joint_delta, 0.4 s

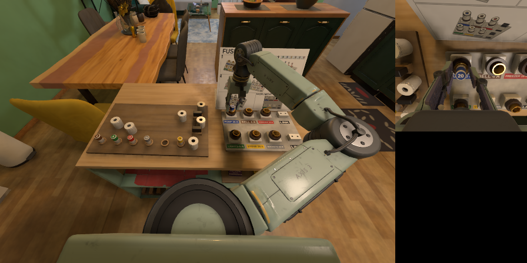R joints 67 96 -81 97 -83 98 -149, 723 -164 85, 0 0 -100, -1 -100 0, 36. Torso joints 596. Base. Head 1 53. Camera 230 1 537, 60 1 -80, 1 -100 0

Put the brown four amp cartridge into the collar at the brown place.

R492531531490533528508500 B500500500
